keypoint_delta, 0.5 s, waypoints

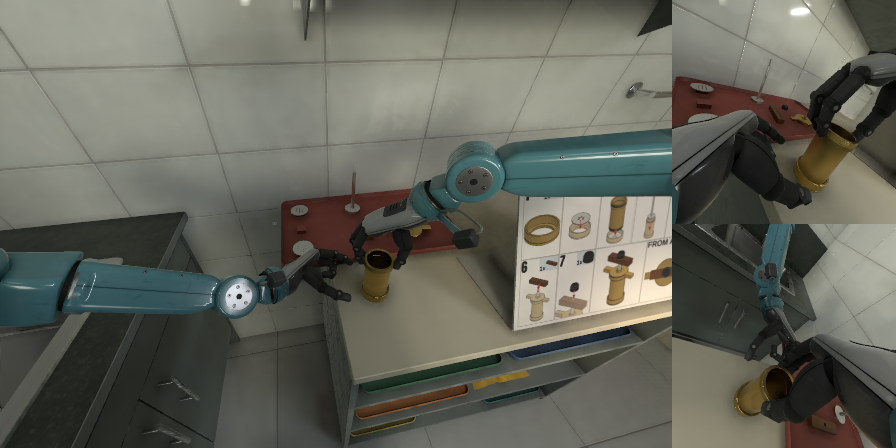R 83 352 314, 1 100 0, -95 1 31, 49, tips 16 14 124, 24 78 125, 7 78 125. L 21 416 319, 90 42 -8, -9 1 -100, 50, tips 15 -2 125, 15 -91 125, 6 -44 74. Base. Head -10 40. Camera 454, 0 64 77, 100 0 0

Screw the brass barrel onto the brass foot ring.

R500499499477501557524500446t502533492i498483497m500485496 L500500500500500504499501495t500500500m500500500
